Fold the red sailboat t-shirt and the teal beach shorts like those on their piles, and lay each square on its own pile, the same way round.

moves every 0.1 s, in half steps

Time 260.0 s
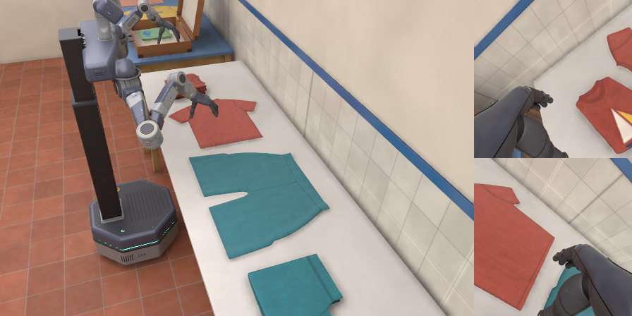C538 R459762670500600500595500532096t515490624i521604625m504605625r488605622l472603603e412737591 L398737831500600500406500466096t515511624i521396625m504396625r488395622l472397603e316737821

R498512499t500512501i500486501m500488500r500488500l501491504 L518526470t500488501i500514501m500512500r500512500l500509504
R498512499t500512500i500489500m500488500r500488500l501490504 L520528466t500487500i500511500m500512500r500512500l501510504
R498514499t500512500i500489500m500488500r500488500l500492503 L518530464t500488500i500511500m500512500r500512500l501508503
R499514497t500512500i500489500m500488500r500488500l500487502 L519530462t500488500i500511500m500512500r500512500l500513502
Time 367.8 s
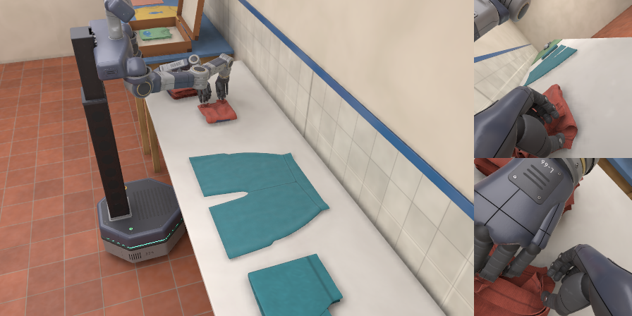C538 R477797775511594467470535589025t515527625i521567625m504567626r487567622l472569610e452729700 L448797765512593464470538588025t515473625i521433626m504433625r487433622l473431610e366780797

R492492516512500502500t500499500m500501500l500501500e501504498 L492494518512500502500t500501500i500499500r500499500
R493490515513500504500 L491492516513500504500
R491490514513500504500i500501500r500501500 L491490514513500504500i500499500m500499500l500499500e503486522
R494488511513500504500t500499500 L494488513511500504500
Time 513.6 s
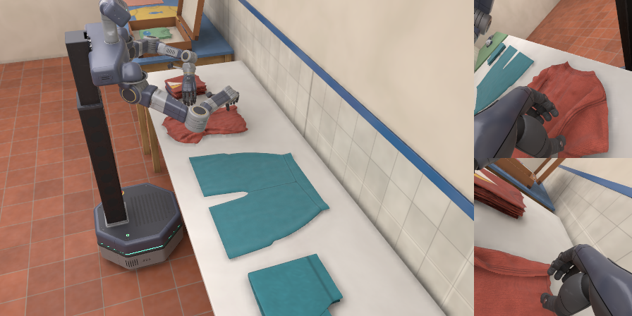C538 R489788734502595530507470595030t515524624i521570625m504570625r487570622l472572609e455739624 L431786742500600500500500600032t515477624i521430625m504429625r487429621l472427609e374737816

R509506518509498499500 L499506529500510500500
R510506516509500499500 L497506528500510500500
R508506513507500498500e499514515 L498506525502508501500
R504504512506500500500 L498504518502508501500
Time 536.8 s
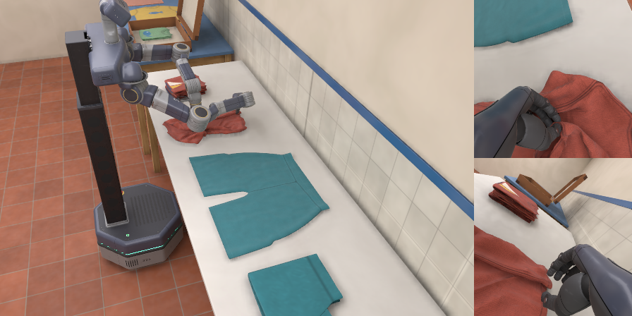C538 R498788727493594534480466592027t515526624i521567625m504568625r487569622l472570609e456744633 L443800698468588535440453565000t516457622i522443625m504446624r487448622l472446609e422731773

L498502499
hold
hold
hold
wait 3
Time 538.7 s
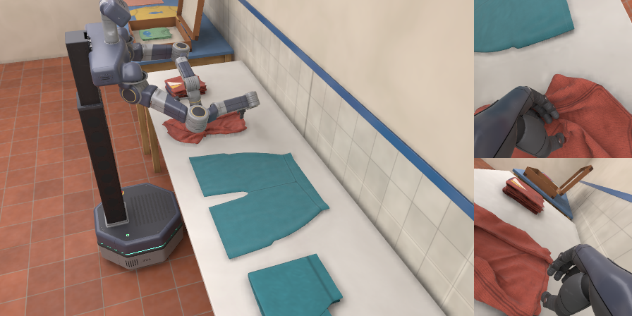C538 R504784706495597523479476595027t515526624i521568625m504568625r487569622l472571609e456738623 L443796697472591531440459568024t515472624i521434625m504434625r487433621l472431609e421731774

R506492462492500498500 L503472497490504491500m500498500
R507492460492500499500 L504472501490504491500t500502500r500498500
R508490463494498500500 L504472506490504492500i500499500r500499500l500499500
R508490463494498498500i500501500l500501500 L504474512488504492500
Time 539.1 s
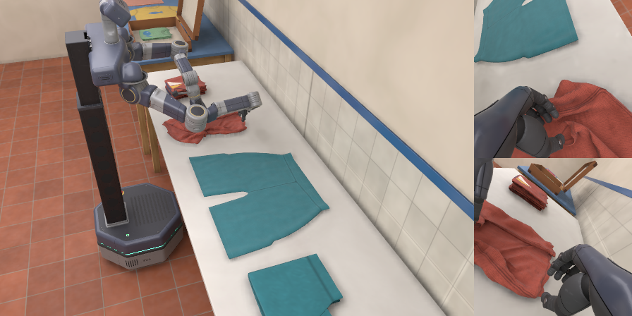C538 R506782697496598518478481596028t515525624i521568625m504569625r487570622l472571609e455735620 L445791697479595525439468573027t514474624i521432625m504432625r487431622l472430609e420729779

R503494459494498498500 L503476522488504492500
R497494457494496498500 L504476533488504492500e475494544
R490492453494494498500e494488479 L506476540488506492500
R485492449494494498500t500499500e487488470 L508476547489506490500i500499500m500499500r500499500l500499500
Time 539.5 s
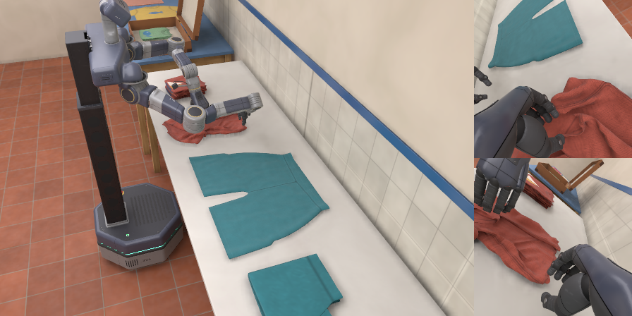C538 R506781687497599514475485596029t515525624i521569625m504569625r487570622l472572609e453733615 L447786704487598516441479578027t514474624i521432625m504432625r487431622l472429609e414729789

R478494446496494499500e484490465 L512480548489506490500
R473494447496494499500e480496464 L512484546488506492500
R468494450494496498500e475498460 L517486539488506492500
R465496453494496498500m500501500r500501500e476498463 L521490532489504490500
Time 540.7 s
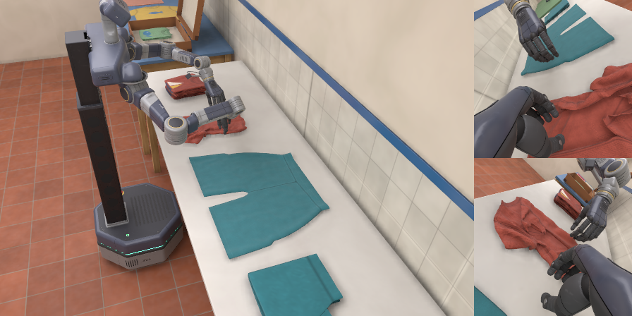C538 R481780666498600505460494592030t514524624i521569625m504570625r487570622l472572609e437732593 L469782721504600494444508582028t514474624i521431625m504431625r487430622l472429609e399739801

R448504500498490499500e482498484 L539500515490500492500
R449504502498490499500 L538500512492500493500
R450504505498490499500 L535500509493498496500
R452506505498490499500 L534502505495496496500
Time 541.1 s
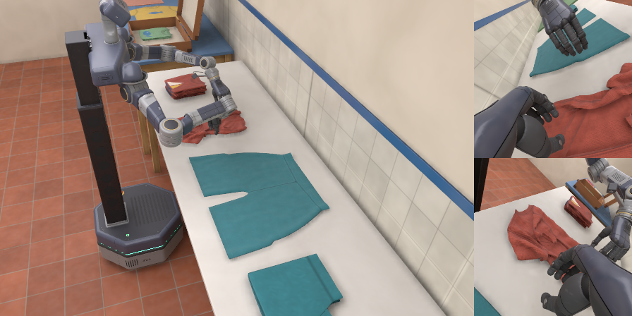C538 R472781666498600504454496589030t514524624i521569625m504570625r487570622l472572609e433733589 L477783723508599488444514582028t514474624i521431625m504431625r487430622l472429609e400742799

R458506507498492499500 L534504500496496494500e513502487
R462506507500492500500 L531506495495496496500
R465508510500492500500 L530508493495496496500
R466510514500492500500 L530510491497496497500
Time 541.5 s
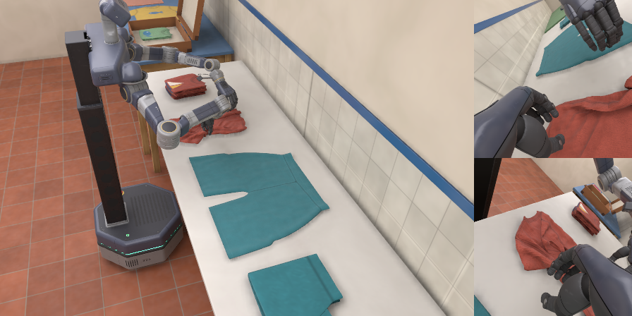C538 R463783668499600503448497585030t514524624i521569625m504570625r487570622l472572609e430734588 L486784721511598484442519579028t514474624i521431625m504431625r487430622l472429609e403743796

R467510517500492500500e503502503 L527512488497496497500
R470512515500492500500e505500504 L526510485497496497500
R472512516500492500500 L523510487497498497500
R474512517500494500500 L523510487497498497500
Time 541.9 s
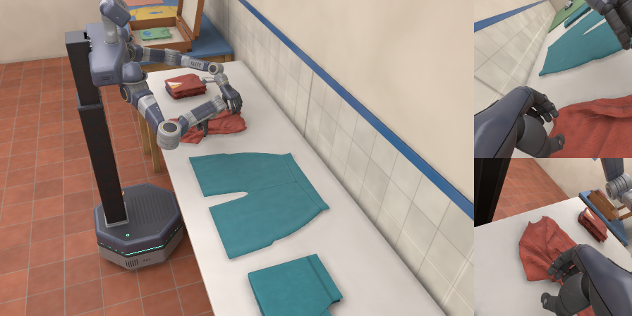C538 R456786671498600503443497582030t514524624i521569625m504570625r487570622l472572609e431735588 L492787718513598482440522577028t514474624i521431625m504431625r487430622l472429609e406745791

R475512517500494500500 L521510488497498497500
R477510518500494500500 L516508489497498497500
R486506510 L509504492
hold
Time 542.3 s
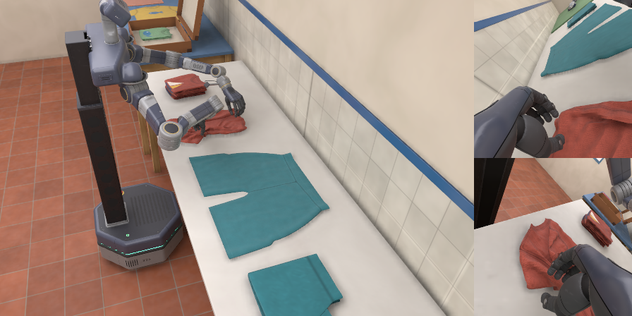C538 R453788674498600503441497580030t514524624i521569625m504570625r487571622l472572609e431737589 L496789716514597481440524576028t514474624i521431625m504431625r487430622l472429609e408747788

hold
R497498501
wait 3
L497496501
hold
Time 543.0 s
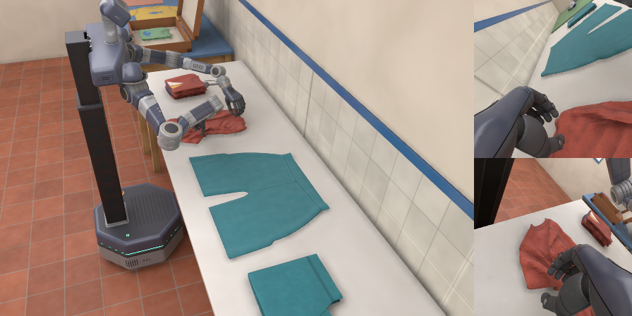C538 R453788674498600503441497580030t514524624i521569625m504570625r487571622l472572609e431737589 L496789716515597481440524576028t514474624i521431625m504431625r487430622l472429609e408747788

hold
hold
R497504503500498500500 L504500493502502501500
R494508506501496503500 L510500482505504504500
R492510506501496503500 L515500473509504505500
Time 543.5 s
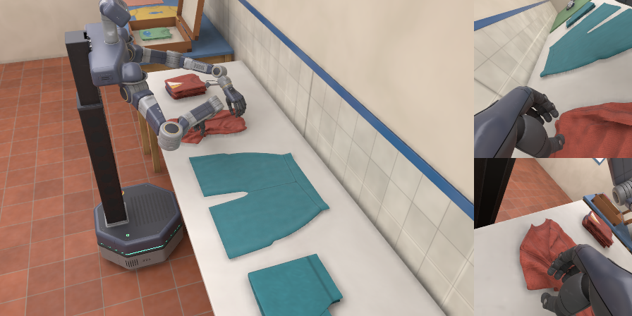C538 R453789674497600503439496579030t514524624i521569625m504570625r487571622l472572609e432738590 L497789714513598482441522577028t514474624i521431625m504431625r487430622l472429609e411746785

R490512505504494501500r500499500 L518502472509506505500
R489514507504494501500t501504500i500498500m500499500 L518504472509506505500
R491514510501494503500t501500500i500499500 L516508471511508506500
R491514510501494503500t501503500i500498500 L518510472511508506500
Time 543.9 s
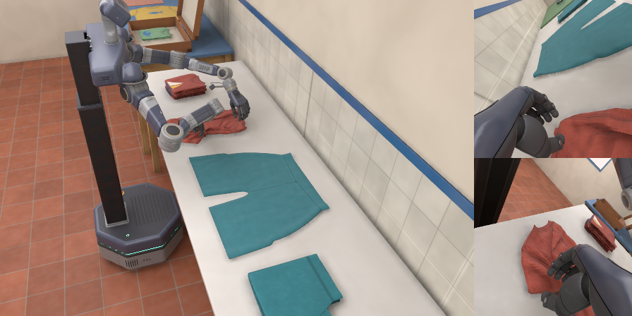C538 R451792676495600505436493577027t515526624i521568625m504569625r487570622l472572609e432740591 L501790708508599490444513582028t514474624i521431625m504431625r487430622l472429609e418742776

R492516506504492501500t500499500i500501500l500499500 L517512474510508508500
R494518504504492501500i500501500e504508508 L513514479512508508500
R495518503503494503500i500501500e506506508 L510516482513508506500
R495518503501496503500 L507518485513508506500
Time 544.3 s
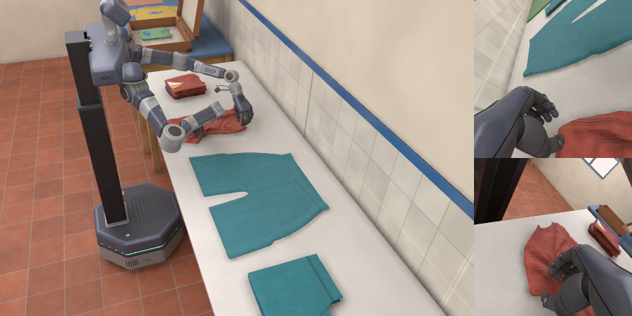C538 R450796677493600507432490573028t515526624i521569625m504569625r487570622l472571609e433742593 L504794703501600498449502586028t514474624i521431625m504431625r487430622l472429609e423738762

R497518501 L505518491511506506500
R497516501 L500518494507504504500
R497516501 L496520499505504504500
R497516501 L497524501
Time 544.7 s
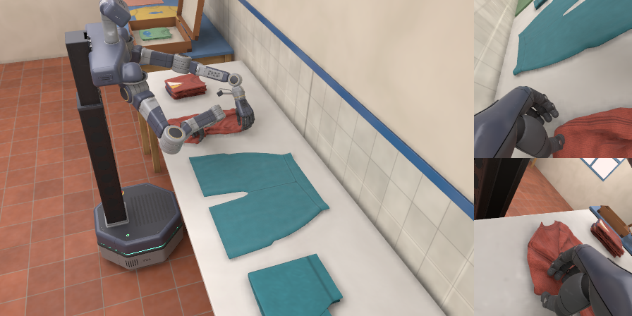C538 R450801677493599507432490572028t515525624i521569625m504569625r487570622l472571609e433745594 L505798702497600504452495588028t514474624i521431625m504431625r487430622l472429609e425736752

R497516501 L497526501
R497514501 L496526501
R497510501 L495522503
L496512501
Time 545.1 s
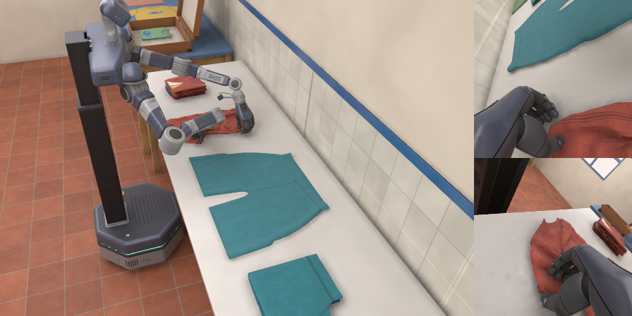C538 R450804677493599507432490572028t515525624i521569625m504569625r487570622l472571609e432746594 L506804702497600504452495588028t514474624i521431625m504431625r487430622l472429609e425738748

Rt500502500i500498500r500495500l500495500
Rt501508499i500496499m500498500 Li500499501
Rt501513497i500493498m500497499 Lt501501501
Rt501515496i500493498m500496499r500497500l501498500 L494504504t501499500r500505500l500505500
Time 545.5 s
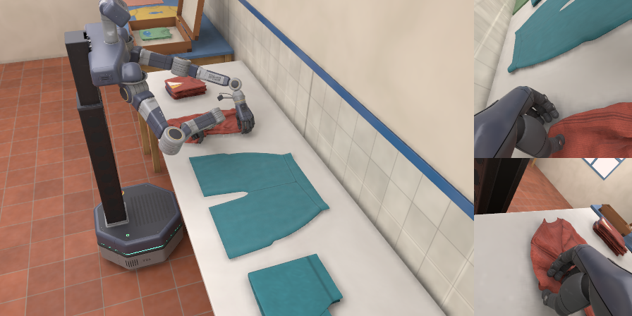C538 R450804677493599507432490572018t516532623i521564624m504567625r487565622l472566609e432746594 L506804702497600504453495588028t514475624i521433625m504432625r487430622l472429609e425738747

Ri500494499m500496499l500498500 Lt501492499i500501500m500502500r500506500
R497500501t500504499i500497500r500497500l500498500 Lt501486497i500505499m500504499l500505500
Rt500498502i500500501m500499501l500498500 Lt501486496i500506498m500504499
Ri500500501m500499501r500497500l500498500 Lt501492498i500505499m500503500r500502500l500502500
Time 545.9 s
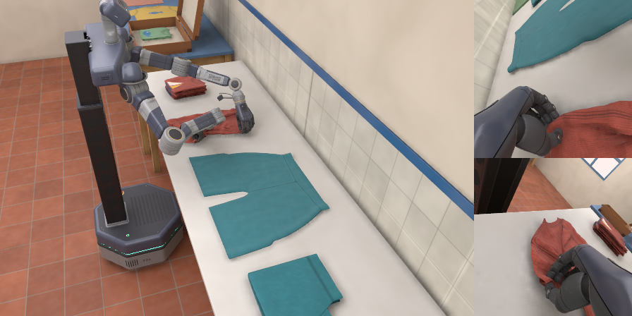C538 R450804677493599507432490572006t516540621i521560624m504564624r487562622l472564609e432747594 L506804702497600504453495588012t516463622i521436624m504435624r487436622l472434609e425738748

Rt500497502l500497500 L494502506t500496499i500504500m500502500r500502500l500502500
R497500503t500500501i500498500m500498500r500497500l500497500 L494502506t500495499i500504500m500503500
Rt500499500i500499500r500497500l500497500 L494502506t500495498i500504499m500503499r500502500l500502500
Rt500498500 Lt500497499r500503500l500503500
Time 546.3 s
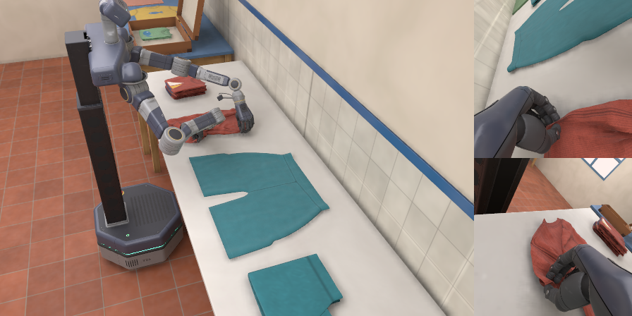C538 R449804677493599507432490572007t516538623i521559624m504562624r487559622l472560609e432747594 L505804702497600504452495588003t516457620i521440624m504438624r487438622l472437609e425738748

Rt500497501i500501501r500498500l500498500 Lt500502501i500501500m500501500
Rm500500501
R497500501t500498501i500502501r500501500l500501500 L494500504t500499500i500502500m500501500r500501500
Rt499497501m500499501r500504500l501504500 Lt501496499i500503500m500502500l500501500
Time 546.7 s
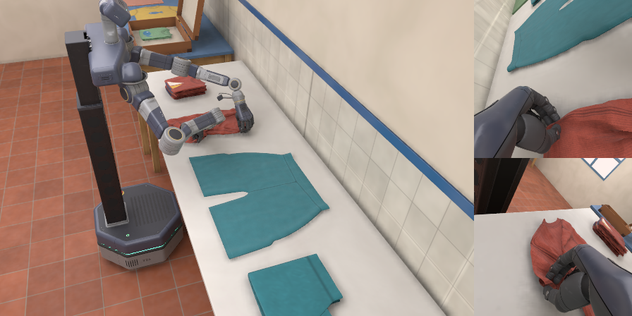C538 R449804677493599507432490572009t516536623i521559625m504561625r487557622l472559609e432747594 L505804702497600504452495588003t516458621i521441624m504439624r487441622l472439609e425738749

R497502503t500502500i500498500m500501500r500499500l500499500 Lt501494498i499503499m500502500r500501500
Rt500506499i500495499m500499500 L496502505t501494498i499504499m500503500r500501500l500501500
R497502503t501512496i500493498m500498499r500496500 L496502507r500502500l500502500
R497502503t501513495i499493497m500497499l501498500 Lt501494498
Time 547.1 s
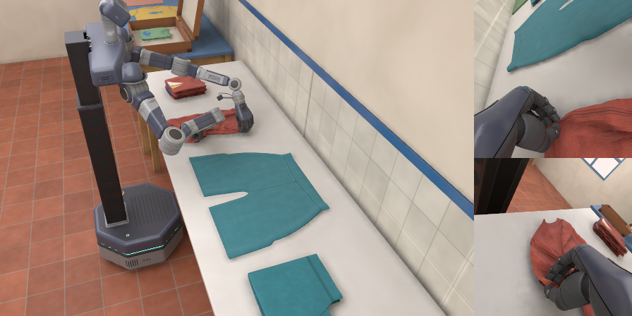C538 R449804678493599507432490572003t515540623i521556625m504560624r487556622l472558609e432747595 L505804702497600504453495588000t516457621i520442624m504442624r487442622l472440609e425739749

Rt501508497i499495498 Li500505499m500502500
Rt501508497i500494498 Lr500501500
R497500501t501509497i500493498m500498500 L494502504t501493498i500506499
Rt501510497 L494502506m500502499r500501500l501501500
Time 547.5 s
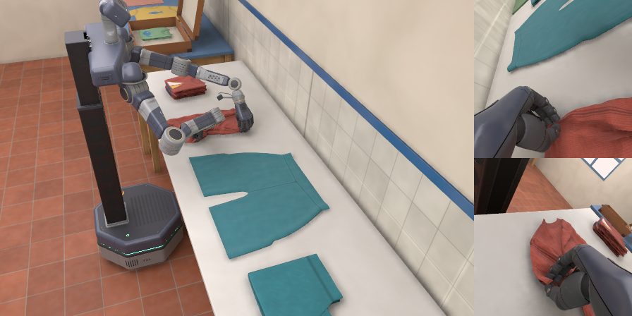C538 R449804678493599507432490572001t515541622i521557625m504558624r487555622l473557610e432747595 L505804703497600504452495588000t516457621i521442624m504442624r487444622l472442609e425739750

R497502503r500499500 Lt501492497i500506498r500501500
Rt501511496i499492497l500499500 Li500507498m500503499r500502500l500502500
Rm500498500r500498500 Lt501492497
Rl500499500
R497502501i500491497 L494502504t501491497
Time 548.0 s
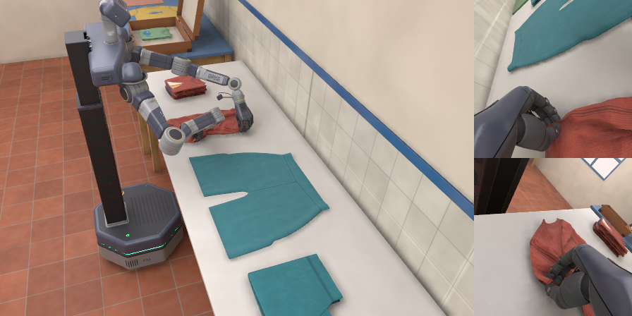C538 R449804678493599507432490572000t515542622i521557625m504557624r487554622l473556610e432747595 L505804703497600504452495588000t516457622i521442625m504443624r487446622l472444609e425739750

R497502503500500500500l500499500 L494504506
Li499508497m500503499
R497502501m500498499 Lr500501500l500501500
hold
hold
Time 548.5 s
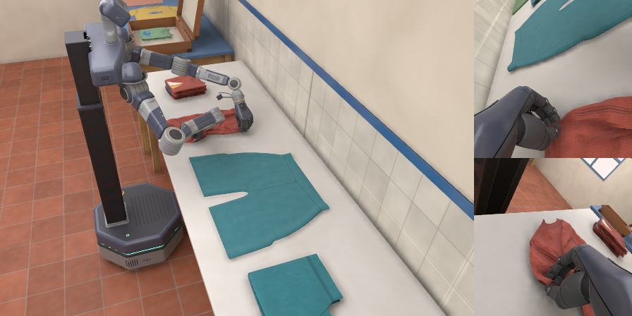C538 R449804678493599508432489572000t515542623i521556625m504556624r487553622l473555610e432747595 L505804703497600504453495588000t516456622i521442625m504443624r487447622l472445609e425739751

hold
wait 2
R497494495500502500500 L497502501501500498500
R497488491498504499500 L499502497499498497500
R497484489499506497500e494484487 L500502494497498497500
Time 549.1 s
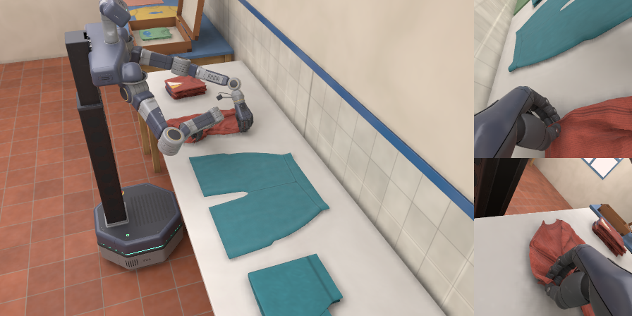C538 R448802677493600507433490574000t515542622i521557625m504556624r487553622l473555610e431746594 L505804703498600503452496588000t516457622i521442625m504443625r487447622l472445609e425739751

R499482489499506497500 L499500491494498498500
R497480489498506499500 L499498491494498498500
R495478490498506499500 L499496491495496496500
R494476494498506499500 L500494494495496496500
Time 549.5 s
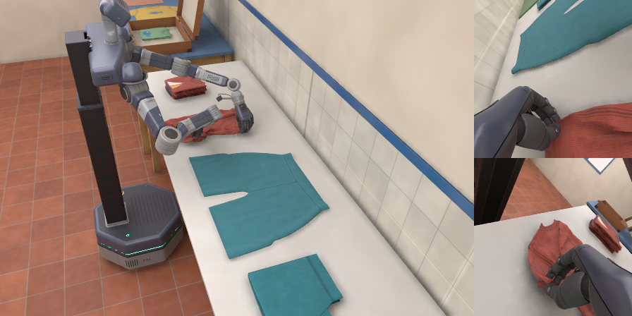C538 R448798674495600506436492577000t515542622i521557625m504556624r487553622l473555610e429743590 L506804700500600499450501587000t516456622i521442625m504443625r487447622l472445609e424740752

R493476496498506499500 L499492496493498496500
R493476496499506497500 L499490496493498496500e501498511
R492476498499508497500 L499490497493498496500
R491474501497510497500 L498488499493498496500
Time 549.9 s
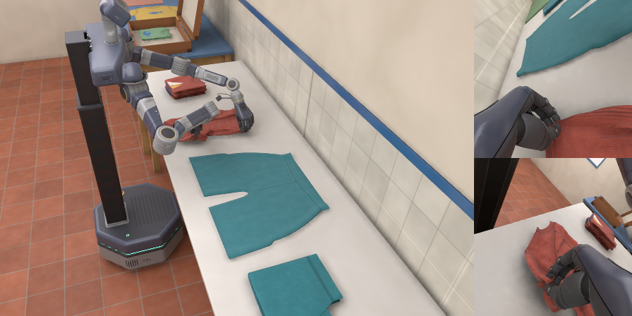C538 R447793673496600505441493580000t515542622i521557625m504556624r487553622l473555610e427741588 L506802699503600494449507586000t516456622i521442625m504443625r487447622l472445609e424741755

R489472503494510498500 L498490499493496496500
R485472508494508498500e506476496 L498490499493496496500
R485470514495510496500 L497488501493498496500
R484470518495510496500t502511496 L497486503493498496500
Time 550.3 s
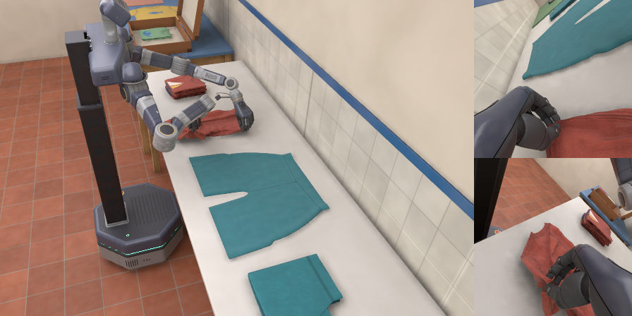C538 R445787675499600501447498585000t515542622i521557625m504556624r487553622l473555610e427736586 L507800699507599489447513584000t516456622i521442625m504443625r487447622l472445609e423742759

R482474517495510496500 L496484505493500496500
R481478519495510496500 L496480507493502496500
R482482522495510496500 L494478511493504496500
R484490524493510496500 L493480515495504496500
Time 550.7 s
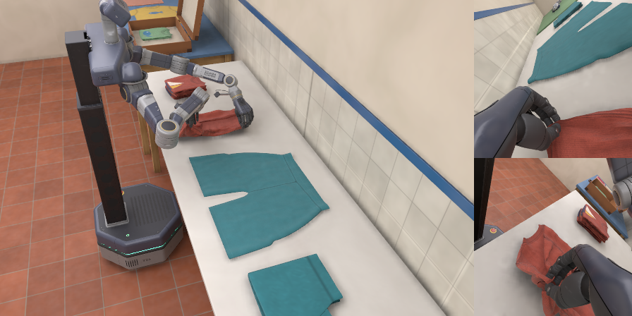C538 R442782679502600497454503589000t515542623i521557625m504556624r487553622l473555610e430733587 L507796700510598484449518584000t516456622i521442625m504443625r487447622l472445609e421743764

R483494526491508495500e532476519 L494482517495504496500
R482496528491506495500 L493488516492504498500
R481496532491506495500 L492492518492504498500
R481496534491506495500 L491494520495506496500
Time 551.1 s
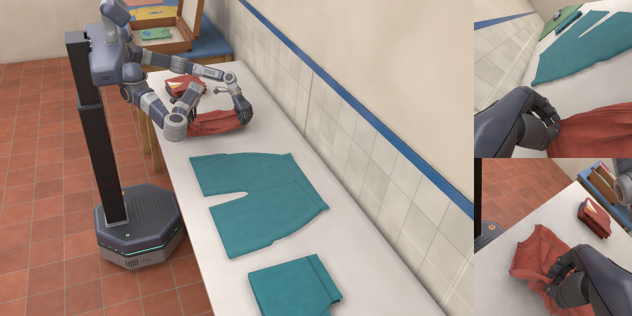C538 R438782685505599490459512590000t515542623i521557625m504556624r487553622l473555610e437728592 L506794704511597479452524585000t516456622i521442625m504443625r487447622l472445609e419745768

R481496534491506495500 L491496522495506496500
R483496532490506497500 L490498524492506498500
R483498532490506497500e542474545 L490498524492506498500
R486500531491506495500e539476548 L491498522495506496500
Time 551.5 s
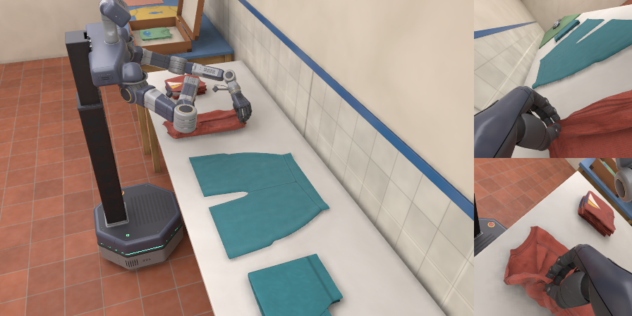C538 R435781692507598482463519591000t515542623i521557625m504556624r487553622l473555610e446723601 L504793708512596474457529586000t516456622i521442625m504443625r487447622l472445609e417747771

R485502527491504495500 L491498522495504496500
R486504525492502498500 L489498520494504498500
R488508523492502498500 L490500518494506498500
R489512522493502496500 L493504516494506498500
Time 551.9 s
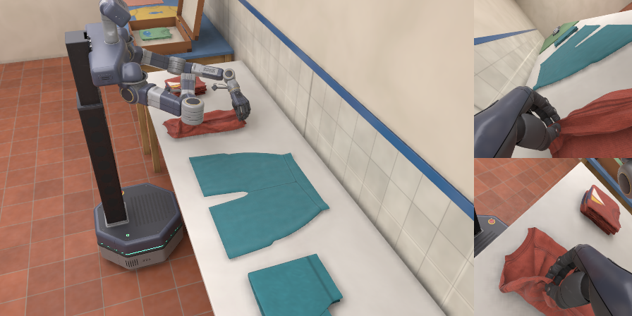C538 R433783697509597476466526590000t515542623i521557625m504556624r487553622l473555610e453721611 L503794713513594470461533586000t516456622i521442625m504443625r487447622l472445609e415750773

R489514522493502496500 L493504516494504498500
R489514522492502498500 L493506516497504497500
R489516520492500498500 L491508514497504497500
R490518518494500498500 L492508512494504498500
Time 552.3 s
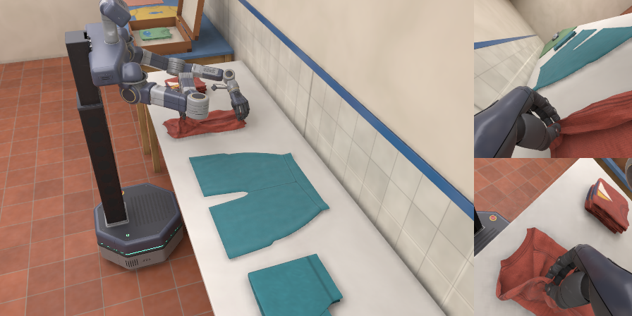C538 R431786701511595470467532589000t515542623i521557625m504556624r487553622l473555610e457720620 L502795716514593466464537586000t516456622i521442625m504443625r487447622l472445609e414751774

R493518516495502496500e512498533 L494510513494504498500
R493518515495502496500e511496537 L494510511496504499500
R491518514496500499500i499491497 L492508510e502502501
R493516515496500499500 L492508510498502499500e502500501
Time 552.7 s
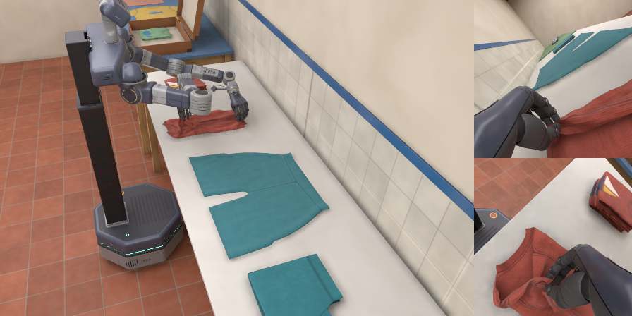C538 R430790705512593467468536588000t515542623i521557625m504556624r487553622l473555610e460720627 L501798718514592463467539586000t516456622i521442625m504443625r487447622l472445609e413753774

R496514511496502499500t502512496 L495504509497504497500
R496510505l500499500
R497502501498500499500i499490497r500499500 L497500501
Rt502512495m500498500
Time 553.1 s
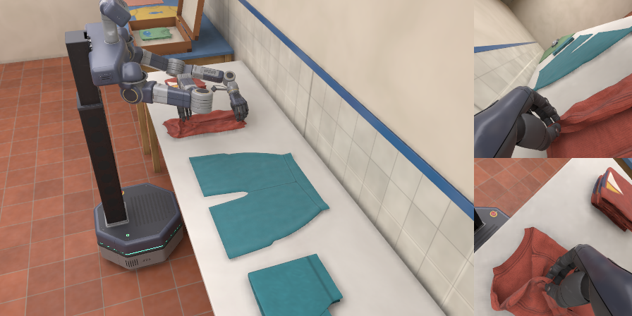C538 R430792706512593464469538587000t515542623i521557626m504556624r487552622l473554610e461721631 L501799719514591462468541586000t516456622i521442625m504443625r487447622l472445609e413753774

hold
Rt502513495m500497499l500499500
Ri500490496r500499500
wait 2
R496500505 L497500501
R495502509498500499500 L497500503498500499500
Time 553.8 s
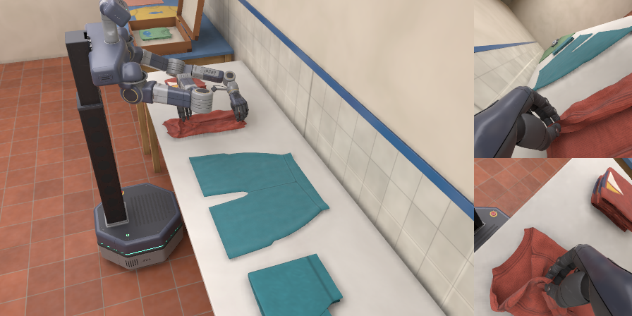C538 R430792706512593464469538587000t515542623i522556625m504555624r487551622l473553610e461721632 L501799719514591462468541586000t516456622i521442625m504443625r487447622l472445609e413753774

R496504513 L494502504
R495506515496500499500 L493504508498500499500
R496506513497500497500 L493502508496500499500
R494506513497500497500 L496502507
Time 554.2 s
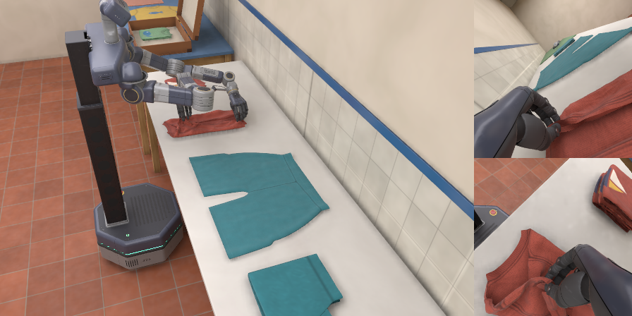C538 R429793709514592462470540586000t515542623i522556625m504555624r487551622l473553610e462721637 L500800721515590460469543585000t516456622i521442625m504443625r487447622l472445609e412754774

R494508511496500499500 L496504507496500499500
R496510511496500499500 L494502506
R497510510496500499500 L494502506498500499500
R495512509494500498500 L494502506496500499500
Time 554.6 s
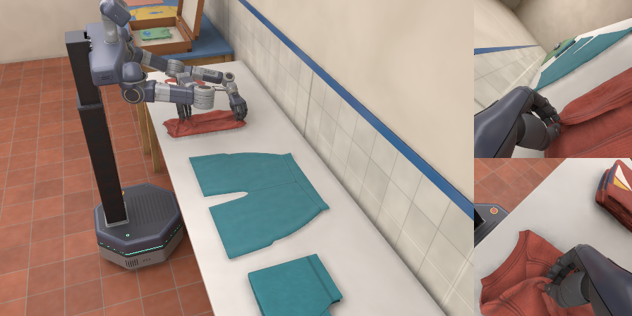C538 R429796712514590459470543585000t515542623i522556625m504555624r487551622l473553610e462722642 L500801722515589458469545584000t516456622i521442625m504443625r487447622l472445609e412755774

R496512507 L496504507
R496512505497500497500 L496504507498500499500
R499512504497500497500 L494502504498500499500
R499510504496500499500 L494500504
